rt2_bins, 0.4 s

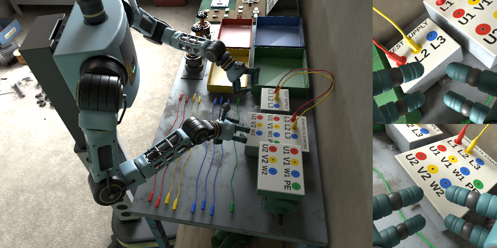R 460 -105 107, 77 38 -52, 55 -80 24, 20, tips 19 -18 109, 19 18 109, -19 18 109, -19 -18 109. L 547 91 106, 65 -46 -61, -74 -59 -34, 20, tips 19 19 109, 19 -18 109, -19 -18 109, -19 18 109. Base. Camera 284 -753 894, -2 66 -75, 99 -7 -9

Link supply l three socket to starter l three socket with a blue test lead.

0 84 101 115 97 165 147 209 128 128 128 128 128 128 128 128 128 128 128 128 104 131 116 163 154 92 208 128 128 128 128 128 128 128 128 128 128 128 128 128 128 128
